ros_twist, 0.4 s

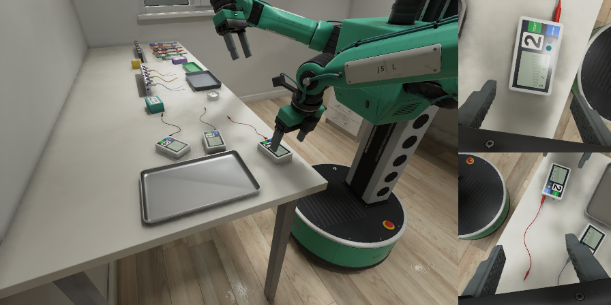R 561 -48 250, -25 44 -86, 72 68 14, 70. L 495 198 70, 7 -25 -97, -96 -28 0, 86. Camera 776 681 430, -18 -78 -59, -97 24 -2

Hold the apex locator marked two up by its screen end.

right_twist: {linear: {x: -0.001, y: 0.000, z: 0.001}, angular: {x: 0.00, y: 0.00, z: 0.00}}
right_gripper: {position: 0.070}
left_twist: {linear: {x: 0.018, y: -0.025, z: -0.102}, angular: {x: 0.00, y: 0.00, z: 0.00}}
left_gripper: {position: 0.086}
